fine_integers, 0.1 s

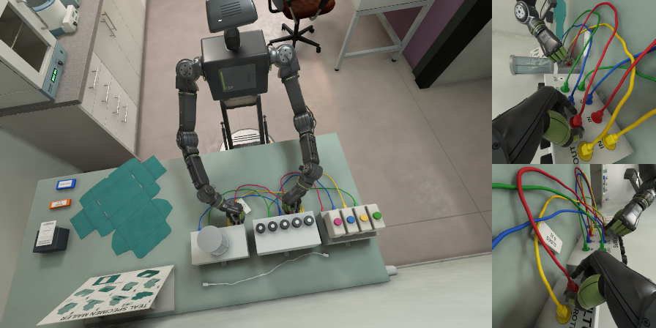R 676 -105 52, 68 6 -73, -8 100 0, 14, tips 15 27 124, 15 67 126, 7 43 73, -10 40 64, -22 40 58. L 681 153 108, 67 4 -74, -4 100 2, 14, tips 15 -26 124, 16 -67 125, 7 -44 72, -10 -41 64, -22 -40 57. Base. Camera 904 -14 1175, -42 -1 -91, 13 99 -7
67637,-10468,5239,-1007,23931,394,1360,1526,2666,12437,1508,6711,12595,656,4341,7283,-968,4015,6435,-2173,3973,5789,68116,15344,10813,-416,24097,434,1429,1524,-2649,12430,1553,-6735,12520,656,-4422,7168,-990,-4128,6397,-2179,-3975,5717,0,0,0

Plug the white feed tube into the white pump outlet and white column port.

67080,-10455,5981,-1006,23934,395,1346,1540,2675,12439,1501,6673,12592,650,4354,7333,-967,4014,6595,-2167,3982,5804,67751,15390,11260,-416,24102,435,1402,1550,-2643,12436,1543,-6687,12511,656,-4398,7396,-987,-4108,6524,-2179,-3975,5917,22,2,0
